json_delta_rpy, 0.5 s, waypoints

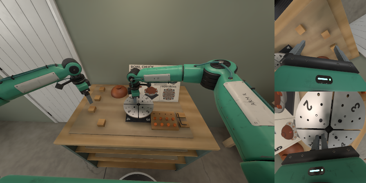R 596 38 113, 0 0 -100, -98 -21 0, 8. L 546 342 186, -1 0 -100, 70 71 0, 104. Base. Camera 140 4 605, 75 3 -66, 3 -100 0

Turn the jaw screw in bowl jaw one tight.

{"right": {"position": {"x": -0.6, "y": 0.4, "z": 0.5}, "rotation": {"roll": 0.3, "pitch": 0.1, "yaw": -14.8}, "grip": 0.21}, "left": {"position": {"x": -0.1, "y": 0.4, "z": 0.1}, "rotation": {"roll": 0.1, "pitch": 0.0, "yaw": 0.0}}, "base": {"forward": 0.0, "left": 0.2, "turn_left": 0.0}}
